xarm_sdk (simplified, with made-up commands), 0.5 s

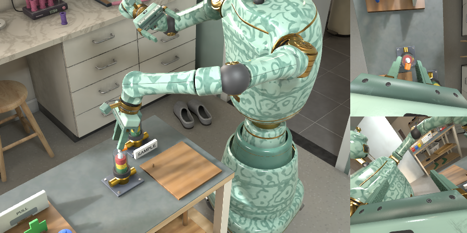R 387 -148 364, -33 94 -7, 87 28 -40, 110. L 682 183 184, 33 0 -94, 0 -100 0, 38. Camera 939 1281 1141, -30 -73 -61, -92 38 -1
right.set_servo_cartesian([386.7, -148.1, 364.1, -99.6, -66.1, 28.0])
right.set_gripper_position(850)
left.set_servo_cartesian([682.0, 182.6, 184.0, 180.0, -19.2, 0.1])
left.set_gripper_position(294)

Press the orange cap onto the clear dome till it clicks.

right.set_servo_cartesian([387.3, -148.1, 363.2, -99.6, -66.0, 28.1])
left.set_servo_cartesian([658.5, 181.0, 184.3, 179.7, -39.0, 1.0])
